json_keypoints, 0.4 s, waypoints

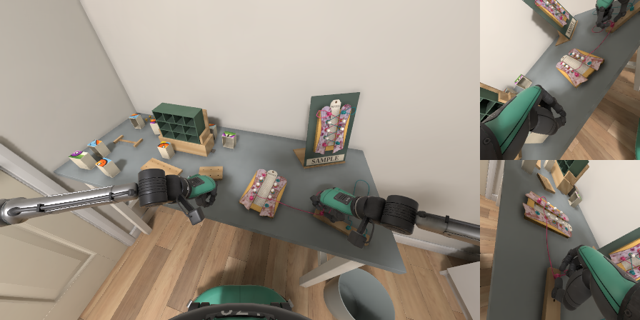R 370 -279 21, 10 -6 -99, 82 58 5, 6, tips 18 32 106, 18 62 108, 7 44 74, -10 40 66, -22 40 59. L 377 99 72, 0 0 -100, -79 61 0, 0, tips 14 -41 123, 18 -52 126, 6 -44 68, -10 -42 60, -22 -40 54. Base. Head 0 41. Camera 121 0 537, 69 0 -72, 0 -100 0
{"right": {"points": [358.1, -271.5, 139.7, 359.8, -286.6, 20.0, 380.7, -271.9, 21.1], "thumb": [17.6, 32.2, 106.4], "index": [18.2, 62.0, 108.1], "middle": [6.6, 43.6, 74.5], "ring": [-9.5, 40.1, 65.6], "little": [-21.8, 40.3, 58.6]}, "left": {"points": [376.7, 99.3, 192.0, 369.1, 105.5, 72.0, 385.0, 93.3, 72.0], "thumb": [13.7, -41.5, 123.4], "index": [18.4, -52.2, 125.5], "middle": [6.1, -43.9, 67.9], "ring": [-9.9, -41.6, 60.0], "little": [-21.8, -40.3, 54.3]}, "base": [0.0, 0.0, 0.000], "head": [0.000, 0.720]}

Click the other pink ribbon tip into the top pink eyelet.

{"right": {"points": [359.7, -273.2, 139.1, 361.4, -288.3, 19.4, 382.3, -273.5, 20.6], "thumb": [17.7, 32.7, 106.5], "middle": [6.6, 43.7, 74.8], "ring": [-9.6, 40.3, 65.4], "little": [-20.8, 39.4, 59.3]}, "left": {"points": [376.4, 99.3, 192.0, 368.8, 105.6, 72.0, 384.8, 93.3, 72.0], "thumb": [14.4, -44.3, 121.8], "index": [18.0, -49.8, 124.7], "middle": [6.1, -43.9, 68.0], "ring": [-10.0, -41.6, 60.2], "little": [-21.4, -40.9, 53.8]}, "base": [-0.1, 0.0, 0.000]}
